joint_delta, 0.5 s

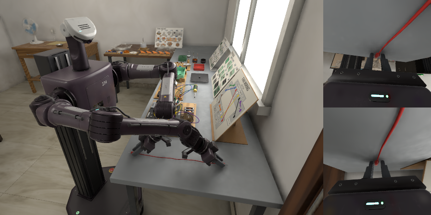R joints 98 10 -119 69 -31 -13 -51, 717 33 16, 66 28 -70, -39 92 0, 21. L joints 95 15 -107 93 -62 48 17, 324 -50 16, -65 -28 -70, 40 -92 0, 21. Torso joints 594. Base. Camera 711 -623 657, -34 80 -50, 92 38 -1

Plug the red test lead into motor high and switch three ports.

R500500500499499503499479 L499500500501500498501479 B500500500
